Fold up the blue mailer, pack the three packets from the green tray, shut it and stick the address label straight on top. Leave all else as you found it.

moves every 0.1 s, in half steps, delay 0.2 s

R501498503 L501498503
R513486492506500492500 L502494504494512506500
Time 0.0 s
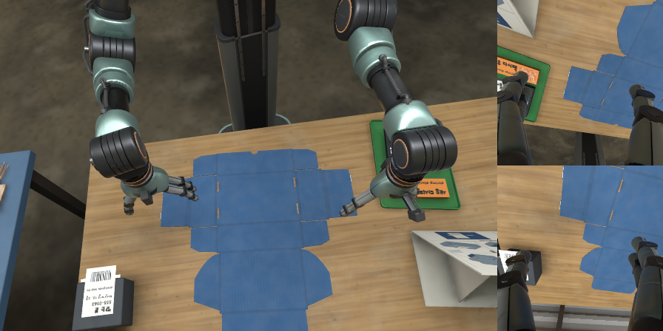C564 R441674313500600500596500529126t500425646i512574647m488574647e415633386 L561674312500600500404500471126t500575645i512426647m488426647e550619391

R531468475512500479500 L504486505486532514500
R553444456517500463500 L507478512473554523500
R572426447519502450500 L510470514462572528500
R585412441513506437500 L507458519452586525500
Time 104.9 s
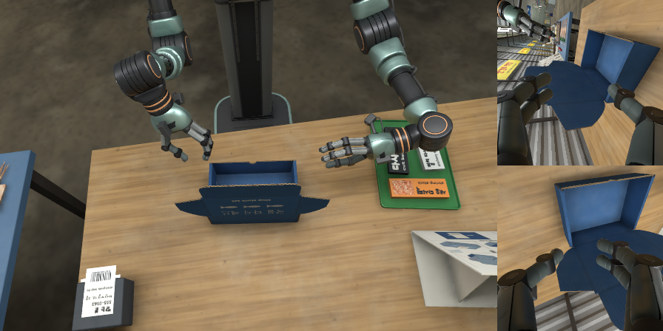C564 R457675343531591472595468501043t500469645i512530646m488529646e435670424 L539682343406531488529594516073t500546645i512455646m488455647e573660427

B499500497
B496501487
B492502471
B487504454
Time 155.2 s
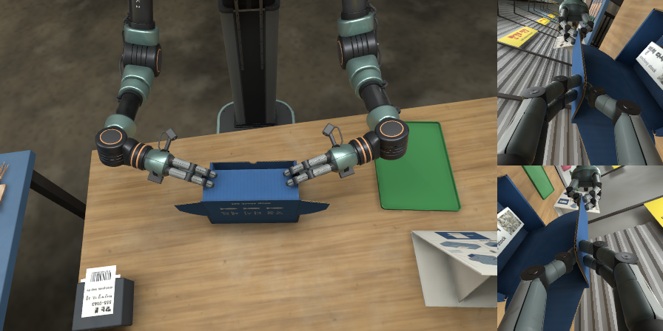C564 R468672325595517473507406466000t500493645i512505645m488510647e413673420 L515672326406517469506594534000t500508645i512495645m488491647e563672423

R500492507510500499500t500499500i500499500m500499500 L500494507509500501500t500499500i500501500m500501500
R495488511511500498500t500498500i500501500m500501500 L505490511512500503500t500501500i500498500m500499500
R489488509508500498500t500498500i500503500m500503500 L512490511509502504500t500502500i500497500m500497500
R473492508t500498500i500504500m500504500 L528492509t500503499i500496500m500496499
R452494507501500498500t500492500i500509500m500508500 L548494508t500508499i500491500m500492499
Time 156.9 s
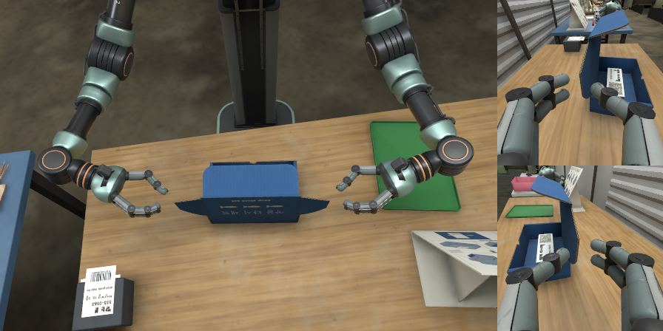C564 R436682316593528477477497403027t500477646i512522647m488522647e400659407 L546682318408529473473503596027t500523645i512478647m488478647e577657409

R504500505
hold
L499498502
R509498501t500506500i500495500m500494500 L491498499t500496500i500505500m500506500
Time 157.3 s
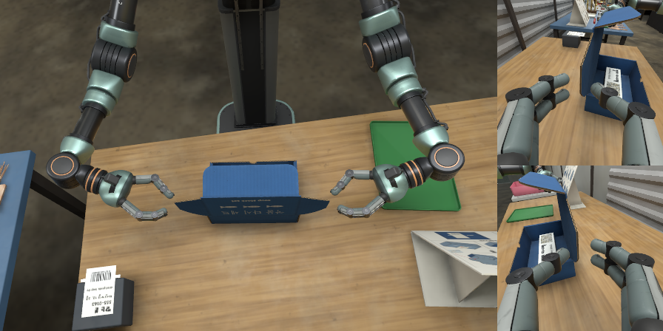C564 R439685316593529477476500403027t500477646i512522647m488522647e401660407 L544685318408529474473500596027t500523645i512478647m488478647e576657409

R524498504 L477498499
R535498504t500506500i500495500m500494500 L464498500t500496500i500505500m500506499
R543496504t500506500i500495500m500493499 L457498503t500496500i500505500m500506499
R539498502t500505500i500495500m500494499 L462498503t500496500i500505500m500506500
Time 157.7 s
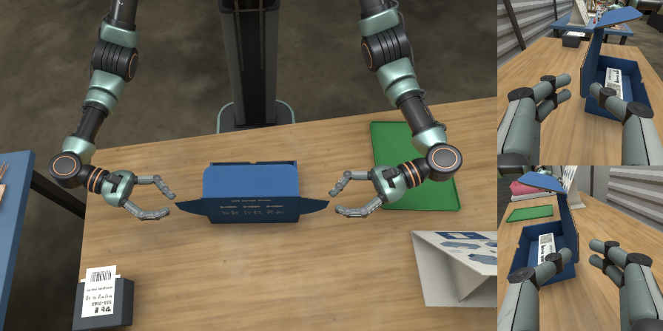C564 R442686316593530477476500403018t500482646i512518647m488517647e403661408 L541685317408529474473500596020t500520645i512482647m488483647e574658409

R527498503500502500500t500506500i500495500m500494500 L474498502t500496500i500505500
R513498502t500506500i500495500m500495500 L486496503t500496500i500505500m500505500
R505498503t500506500i500495500m500495500 Lt500496500i500505500m500505500
Rt500505500i500495500m500494500 Lt500496500i500505500m500505500
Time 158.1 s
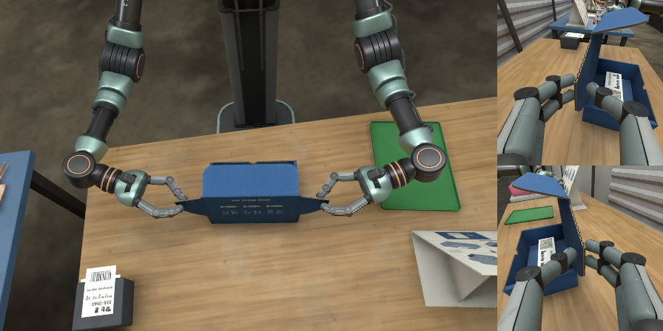C564 R448685316593530476475500403006t500489646i512512647m488511647e406663409 L534685317408529474473500596010t500515645i512487647m488489647e571661410

Rt500500499i500495500m500499500 Lt500496500i500505500m500505500
Rt500503498i500499499m500496498 Lt500496501i500505500
Rt500508497i500496498m500494497 Lt500499499i500501499
Rt500512495i500494497m500491496 Lt500495497i500503498m500505497
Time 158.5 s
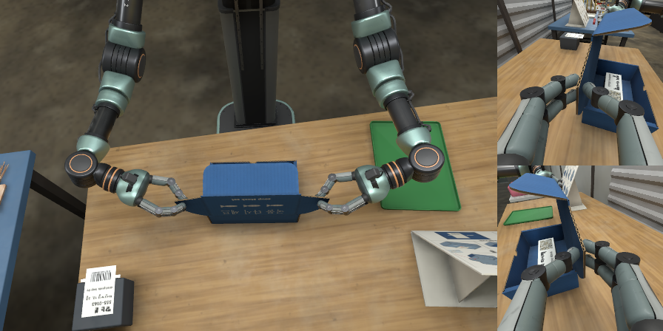C564 R449685316593530476475500403001t500491646i512508647m488509648e406663409 L534685317408529474473500596001t500511646i512493647m488493647e571661410

Rt500513494i500493497m500490496 Lt500491495i500506496m500509495
Lt500490496i500507497
R499496502t500511495 Lt500490496
hold
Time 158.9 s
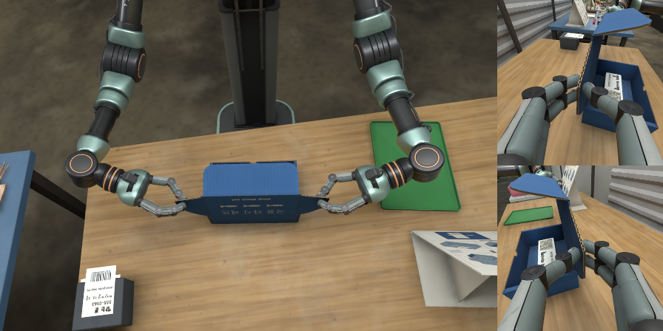C564 R449685316593529476475500403000t500493645i512508646m488509647e406663409 L534685317408529474473500596000t500510645i512494646m488494646e571661410

R501496503
L501498503
hold
L499498504500498500500
R499498512500508500500 L499498512500490500500
R502498523500520500500 L498498525500478500500
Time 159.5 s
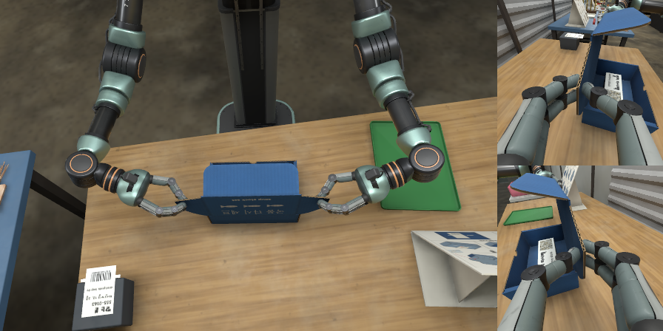C564 R449685316593530476475500403000t500493645i512508646m488509647e406663409 L534685317408529473472500596000t500510645i512494646m488494646e571661411

R506498538500530500500 L492500540500468500500
R513498549498538499500 L487500552500462500500
R522500553498544499500 L478502555500456500500m500510496
R535504555499552497500i500493497m500488495 L463504555499448502500
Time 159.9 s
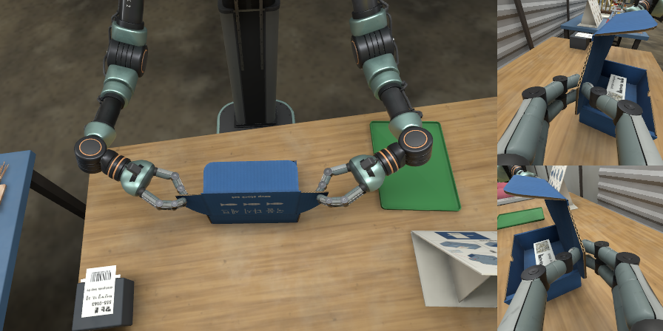C564 R449686322586530459457500410000t500493645i512508646m488510648e403672425 L533685323416530456454500589000t500509645i512494646m488492647e573671428

R547506556499556497500 L450508553499444502500
R555512554501558498500 L444514552501442503500
R555516544501552498500 L447518544501448503500
R550520533501540498500 L449522536499460502500
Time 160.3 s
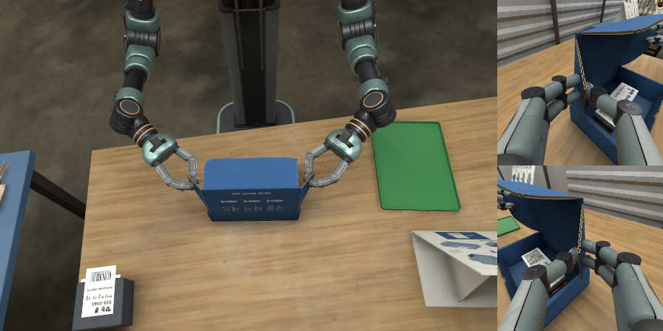C564 R457686332565529430427499432000t500493646i512509646m488508647e413681452 L525686333438530427424501565000t500510645i512493646m488494646e562681454

R539524528500524500500m500491496 L460526531500476500500m500507498
R530532527 L468534529503490499500
R520540528m500492497 L476542529i500512496m500509496
R513548528 L484548528
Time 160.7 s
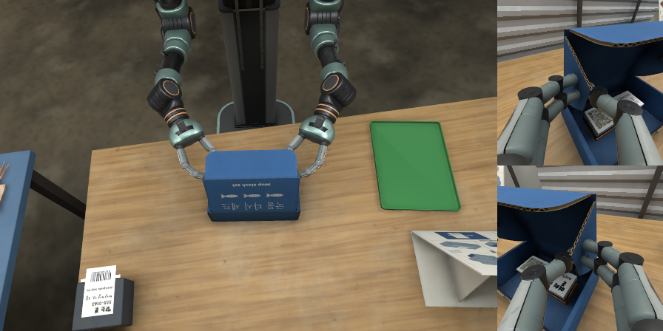C564 R463690339548528417414499450002t500491646i512513647m488508647e435681466 L519690340455528415412501547004t500511646i512488647m488492647e541682468

R509552526 L488552526
R507552519 L490552522
R506550513m500489495 L493548517
R502544508 L498544511
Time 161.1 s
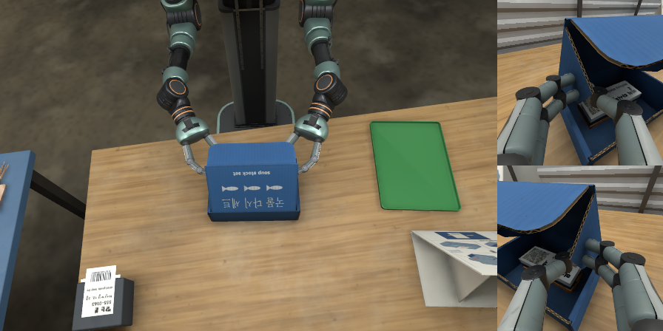C564 R464698345548528417413499450003t500492646i512515648m488509647e435680472 L518698345456528415411501546004t500510646i512485648m488492647e539681474

R498536506 L501536506
R497530505 L504528505
R498522503 L505520503
hold
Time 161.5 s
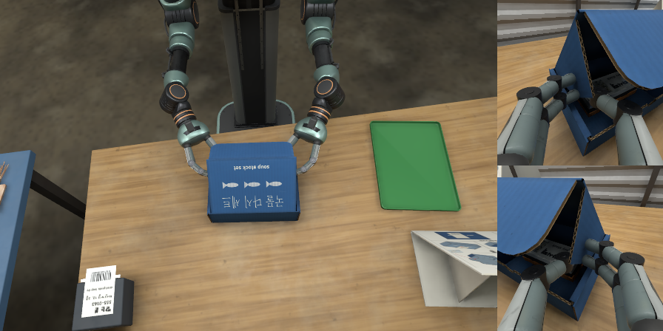C564 R463704346548528417414499450002t500492646i512513647m488509647e433680474 L519704347455528415412501547003t500510645i512487648m488492647e542681476

Li500512496
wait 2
Rt500506497i500494498m500494498
Rt500501500i500499500m500499500
Rt500498500i500502500m500502500
R503506499t500497500i500503500m500503500
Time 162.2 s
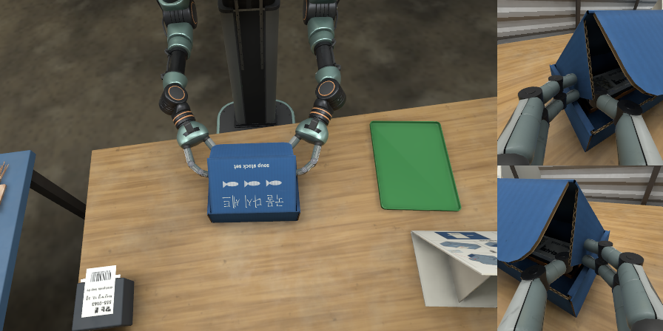C564 R462705346548528417414499449002t500492646i512513647m488510647e432680474 L519705348455528415412501547002t500510645i512488648m488492647e543681476

Rt500496500i500504500m500504500
Rt500491500i500507500m500507500
Rt500484500i500516499m500516499
Rt500478499i500523498m500525497
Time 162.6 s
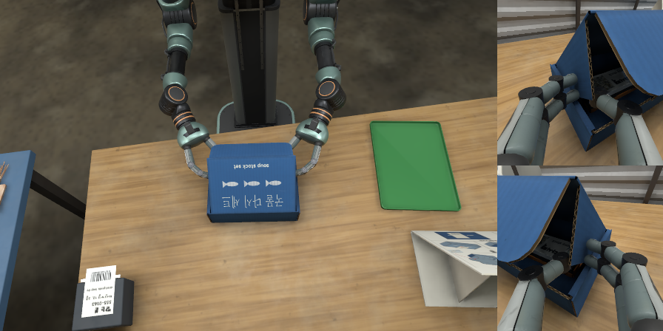C564 R463706346549529418414500449013t500487646i512518647m488514648e432680473 L520706347455529416412500547002t500510645i512489648m488492647e543681476

Rt500478499i500523498m500525498
Ri500511500m500514500
Ri500502501m500505501
Ri500498501m500500501
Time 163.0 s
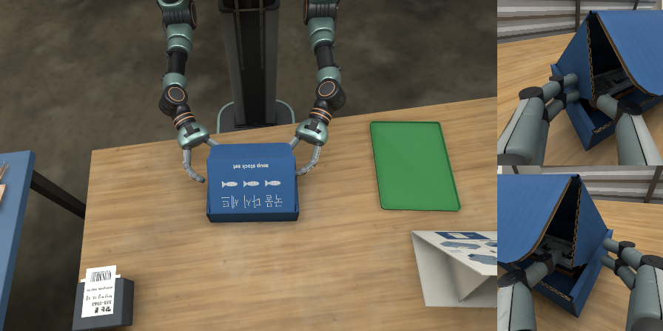C564 R463706346549529418414500448061t500462646i512541646m488540646e432680473 L519706347455529416412500548002t500510645i512489648m488492647e543681476

R499498512m500499500
R499496533m500499500
R493496550
R482494555
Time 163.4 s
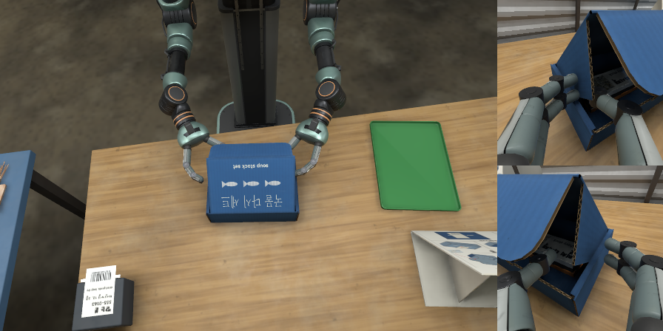C564 R463706349549529418414500448063t500460645i512539647m488540646e432680476 L519706347455529416412500548002t500510645i512489648m488493647e543681476

R463490552
R441486545
R431476531500496500500
R436464513501488503500
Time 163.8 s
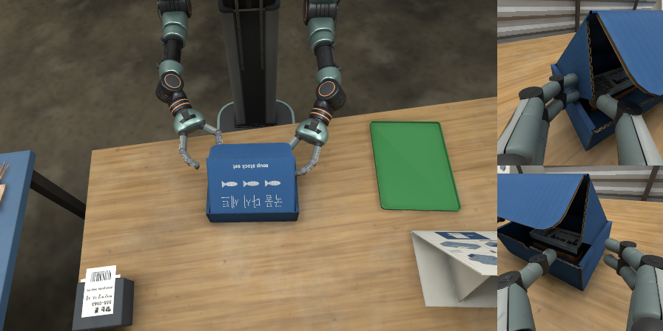C564 R455704359549529418414500448062t500460645i512539647m488539647e422676486 L519706347454529416412500548002t500510645i512489648m488493647e543681475

R458450494503470509500
R489438476506450516500
R516438465508436520500
R534442460508430524500
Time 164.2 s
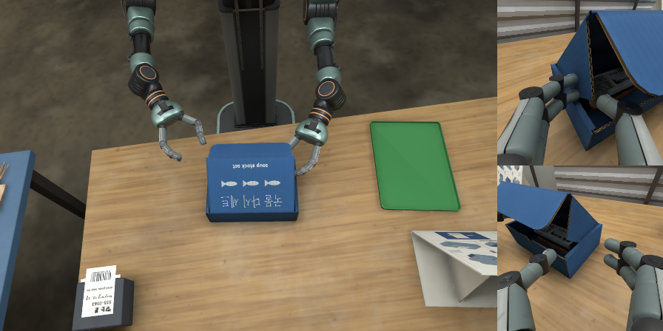C564 R447695359563535430427497432062t500460645i512539647m488539647e395672478 L519706347454529416412500548002t500510645i512489648m488493647e543681475

R542450463508432524500
R548452460503430524500
R553454456501428524500 Li500509497m500510496
R557464458498438521500
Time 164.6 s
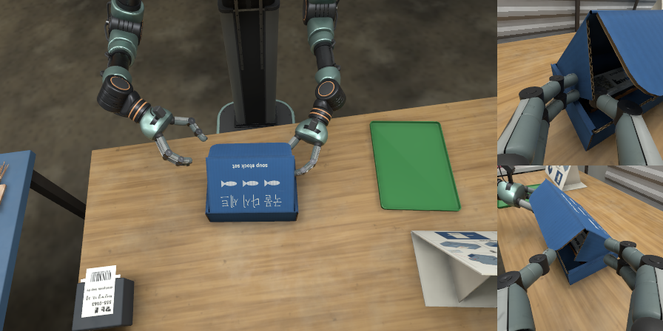C564 R455685352581549469469491405062t500460645i512539647m488539647e398676446 L519706347455529416412500548001t500510645i512490648m488493647e542681476

R557488473497458515500
R548512489497478508500
R542522499
R529518500499498502500
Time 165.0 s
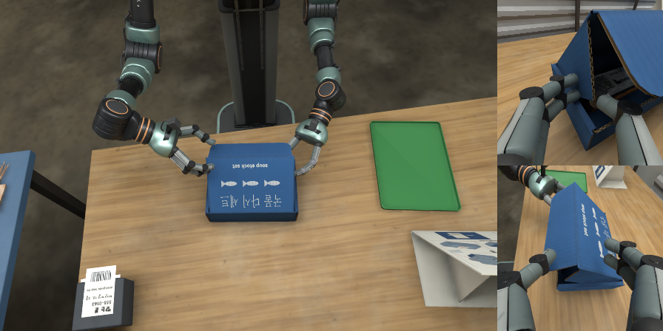C564 R467682346582558494502488401062t500460645i512539647m488539647e416675424 L519706347454529416412500548001t500510645i512490647m488493647e542681476

hold
R504502501
hold
hold
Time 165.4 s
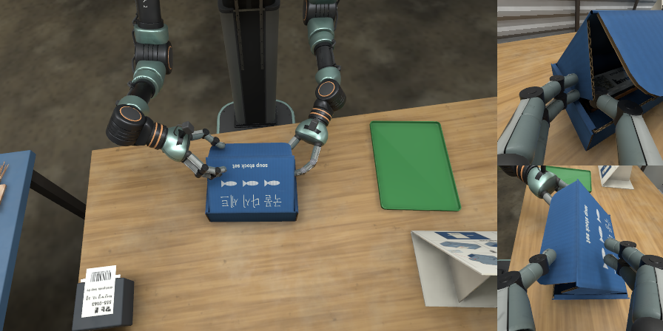C564 R470685346581558495503487401062t500460645i512539647m488539647e420675424 L519706347454529416412500548001t500510645i512490648m488493647e542681476

hold
R496502507502502501500 L499502504t500492496i500507497m500508496
R492506512504504501500 L498500511t500497499i500503499m500503499
R493504510 L498500525t500501500i500499500m500499500
L498500542t500502500i500498500m500498500
L502500552t500503500i500497500m500497500
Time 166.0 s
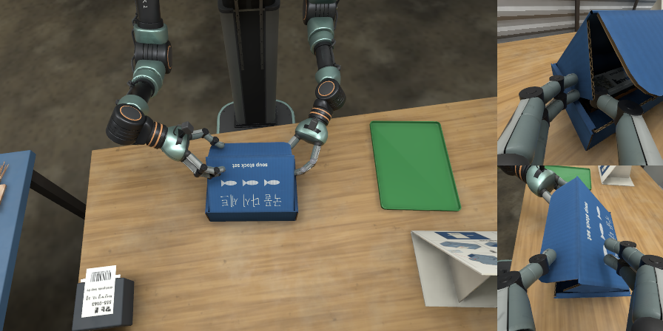C564 R469686347581558495501489401062t500460645i512539647m488539647e419676426 L519706349454529416412500548003t500511646i512489648m488492647e542680477

L507496548500504500500t500504500i500496500m500496500
L517494528504524498500t500509500i500491499m500489500
L528494509509542494500t500507500i500493499
L533498493506536494500
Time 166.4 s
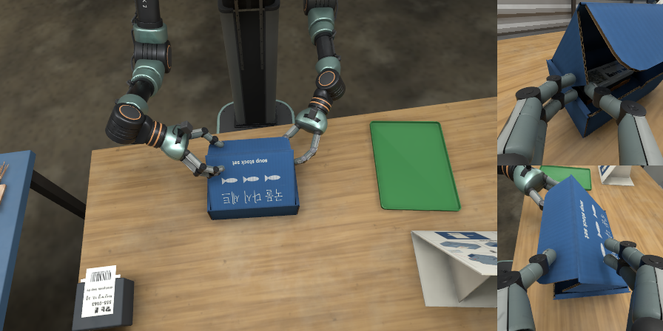C564 R469685347581558495501489401062t500460645i512539647m488539647e419676426 L520706358449531419415500553014t500517646i512484648m488487647e548679484

L528504490i500499500
L514510493
R497500505t500501500 L503514495
R497504505497500501500 L498518496
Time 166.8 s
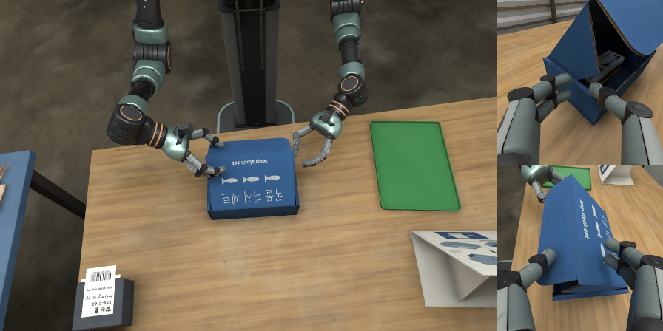C564 R470686347581558495501490401063t500459645i512539647m488539647e419676426 L525707356438534429425500566024t500521646i512480647m488480647e562679477

R501508503493500500500 L499520497
R502508501490500501500 L501518498
R501510498488500499500 L502518501
R501516491486500500500t500500501
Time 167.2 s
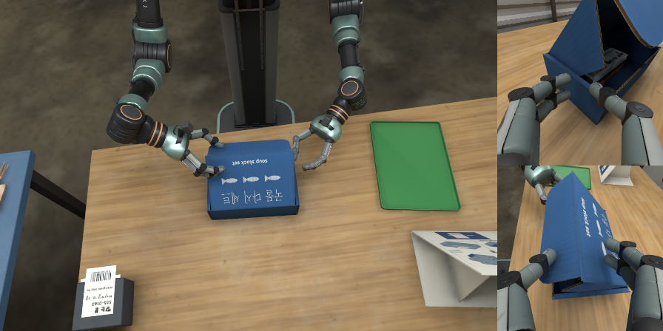C564 R469687347581558493501486401062t500460645i512539647m488539647e419676427 L525709356438533429425500566024t500521646i512480647m488480647e561679476

R500526486486500500500 L500518500
R502530479496500499500 L502518501
R501530477507500500500 L502518501
R500524478512500501500t500501500
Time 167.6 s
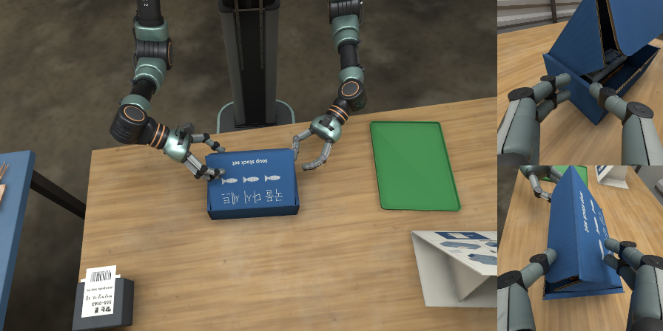C564 R469691345581557488501478402063t500459646i512539647m488539647e419677428 L525709356437532429425499566024t500521645i512480647m488480647e561680475

R500524486509500501500
R501526496497500501500
R501528506487500501500t500502499
R499528512483502501500t500501499i500499500
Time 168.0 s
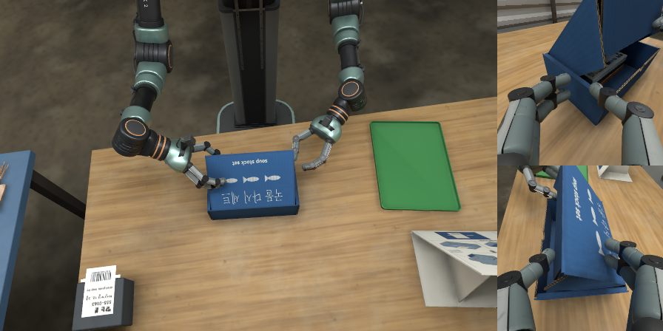C564 R469696342581558491502483402064t500459646i512539647m488540646e420676425 L525709356437532429425499566024t500521645i512480647m488480647e561680475

R499526512480502501500t500505499i500496499m500495500
R500526514478500500500t500508499i500494499m500492500
R500526514476500501500i500494499
R499530516478500500500t500504500i500498500m500492500
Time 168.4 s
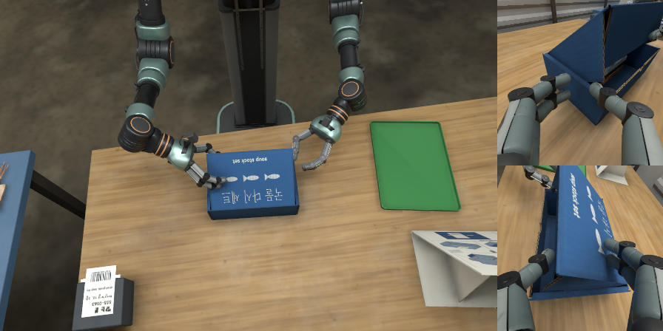C564 R469700345581556483501468405062t500460645i512536646m488542646e420679433 L525709356437532429425499566024t500521645i512480647m488480647e561680475

R499532516483500501500t500500501i500501500m500491500
R500526514492500502500t500498500i500501500m500491500
R501522510t500498500 Lt500501501
Rt500502500i500493500m500485500
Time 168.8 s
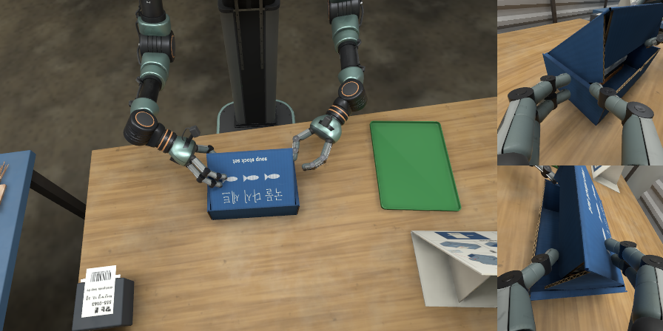C564 R469703346581552474501454411066t500462645i512541646m488550646e419680440 L525709356437532429425499566024t500521645i512480647m488480647e561680475

Rt500507499i500489500m500481500
R499512504509498501500t500510499i500488500m500480500
R499490502519494501500
R499466502528488502500i500488499
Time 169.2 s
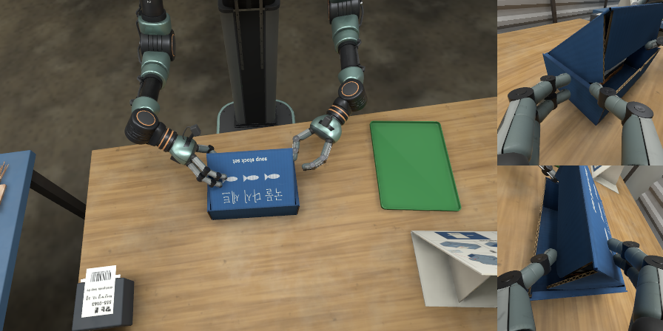C564 R469703347582552474501453412066t500463645i512541646m488551646e419680440 L525709356437532429425499566024t500521645i512480647m488480647e561680475

R501454503525490502500t500504499 L501510503502494497500
R501452506t500504499m500487499 L503500507502488497500
R499460512509500501500t500502500i500498500m500491499 L504494512501490496500
R499464516507500500500m500493500 L503488517
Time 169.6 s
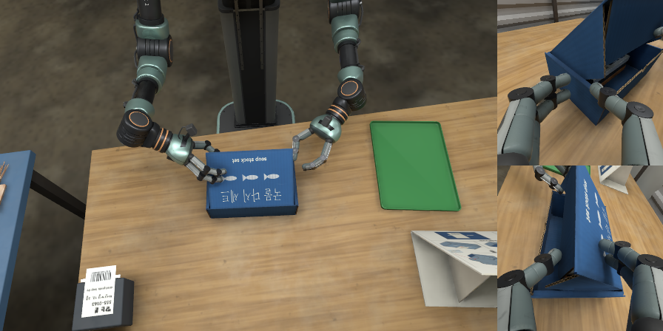C564 R469696347582555486506466406050t500467645i512530645m488539647e418679434 L525709356440533427423499563025t500522646i512480647m488480647e560679477

R500472514507500500500t500500501i500500501 L499486523t500499500
R501480510507500500500 L494490523
R499488504 L493500517
Rt500501500 L494508508
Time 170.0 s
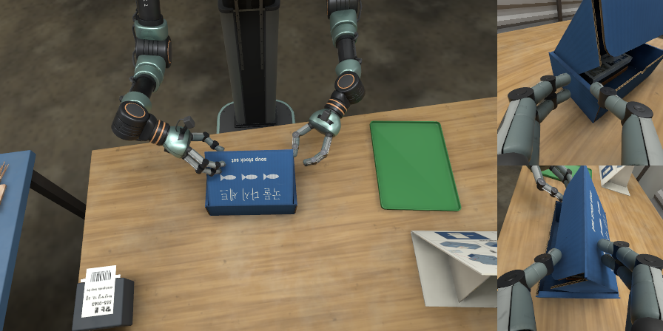C564 R469690349582556488506471404049t500466646i512530646m488535647e418678433 L525707360442534426421500562024t500522646i512480647m488480647e560678482

Ri500501500 L496514502
L498514499
L498514499t500500499
Rt500501499 L499518502
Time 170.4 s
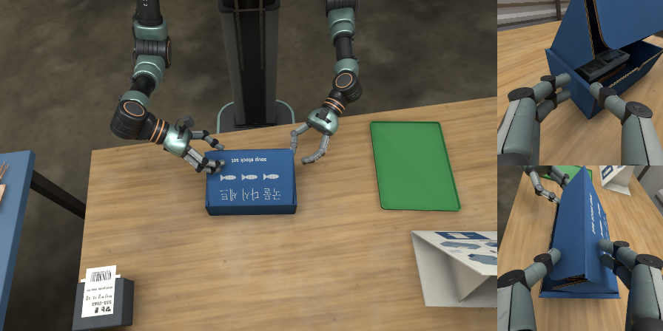C564 R469689350582556489506472404050t500465646i512531646m488534647e418678433 L524709360442534426421500562024t500521646i512480647m488480647e558678482

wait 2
Rt500501500
Lt500501501
R501500498502500501500m500498499
R499502497509504501500
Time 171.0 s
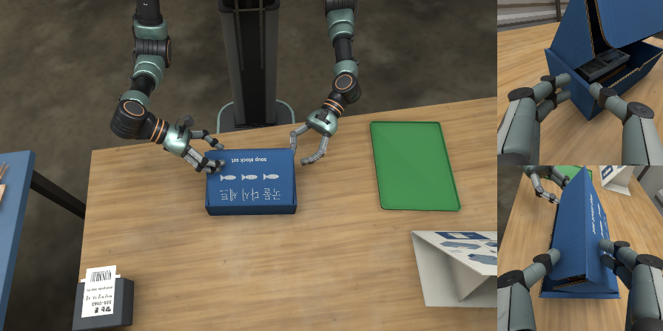C564 R469689350582556489506472404051t500465645i512531646m488534647e418678432 L524710360442533426421499562023t500521645i512480647m488480647e558679482

R499504494516508501500t500501500
R499512494510508499500m500498500
R499520494500504500500 L502516501t500501502
R499528494 Lt500502502
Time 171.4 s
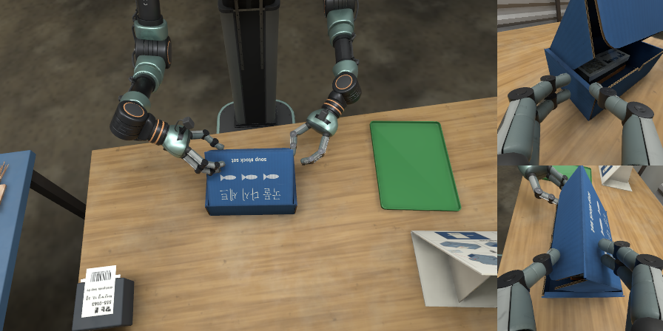C564 R469690349581557489502478402051t500464645i512531646m488535646e418678431 L524710360442533426421499562023t500521645i512480647m488480647e558679482

R500530493502500501500
R502528494504500501500 Lt500502501
R502526494
R499524497
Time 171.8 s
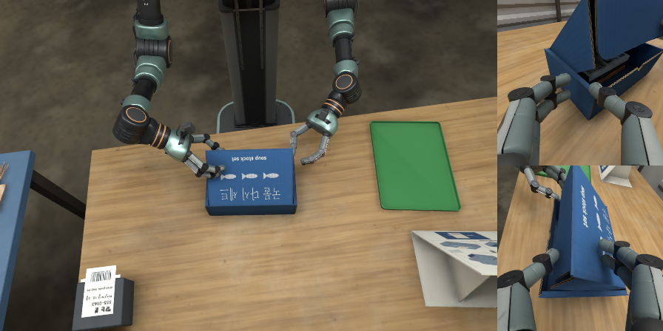C564 R469695348581557489502478402053t500463646i512531646m488535646e418678432 L524710360442533426421499562023t500521646i512480647m488480647e558679482

R500524500499500502500
R499526504493500500500
R500526507486502500500
R499528512481502499500 Lt500502500
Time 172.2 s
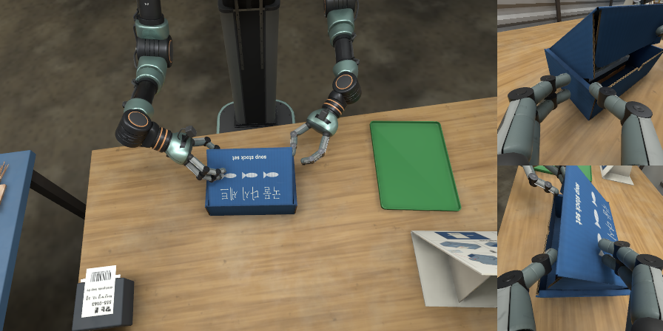C564 R469698349581557488503475403054t500462646i512531646m488537646e419679434 L524710360442533426421499562023t500521646i512480647m488480647e558679482

R500528514478500500500 Lt500503500
R500528514478500500500
R501526513480500501500
R502518508
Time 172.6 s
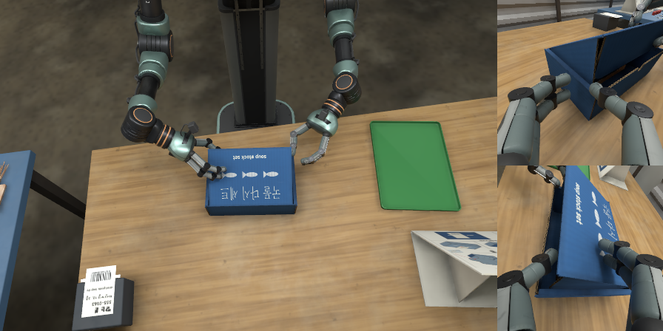C564 R469703351582554478502460408055t500463646i512531646m488539647e418681442 L524710360442533426421499562024t500521645i512480647m488480647e558679482

R502510504497500501500
hold
hold
R501506506507500500500t500502500m500494500 Lt500502502
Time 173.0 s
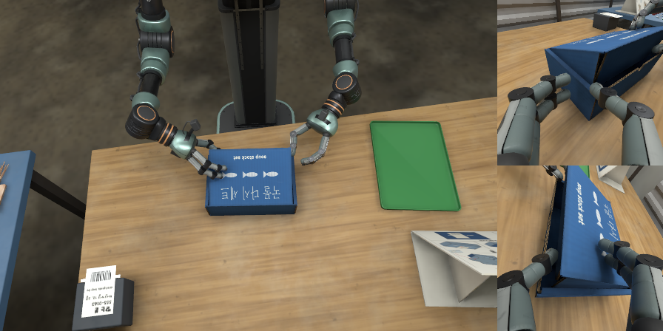C564 R469705352581553475502455411056t500463646i512531646m488540647e418681445 L524710360442533426421499562024t500521645i512480647m488480647e558679481

R501508510513500499500t500501500m500498500 L502512504
R501510513520500499500t500499500i500501500m500499500 L506496502502506497500
R500510514526500501500t500498500i500503500m500499500 L516478501502510497500
R502510516532500502500t500495500i500504500m500499500 L539460507499508497500
